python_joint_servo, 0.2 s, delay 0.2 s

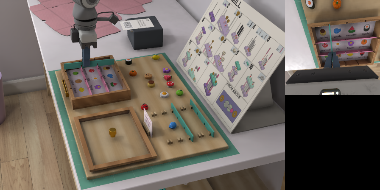R joints -21 34 109 2 41 22, 515 185 73, -7 0 -100, -4 -100 0, 2. Torso joints 488. Base. Camera 281 -1076 795, 26 79 -56, 95 -32 -1
arm.servo_j([-0.375, 0.592, 1.907, 0.037, 0.710, 0.386])
arm.gripper.move(0.002)
torso.move(0.488)
base.move(0.000, 0.000, 0.000)

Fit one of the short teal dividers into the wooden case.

arm.servo_j([-0.380, 0.605, 1.891, 0.043, 0.720, 0.378])
arm.gripper.move(0.003)
